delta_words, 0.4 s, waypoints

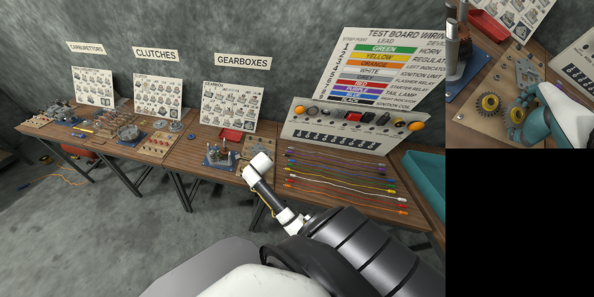R 178 659 469, 0 100 0, 36 0 93, 45, tips 15 16 124, 24 77 125, 6 76 125, -10 42 56, -22 42 51. Base. Head -29 46. Camera 688, 0 72 69, 100 0 0

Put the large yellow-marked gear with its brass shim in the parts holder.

R down 6 tipaway 0 close 14t500507499i499495499m500496499r500499501l500500500 B500500500 E502499
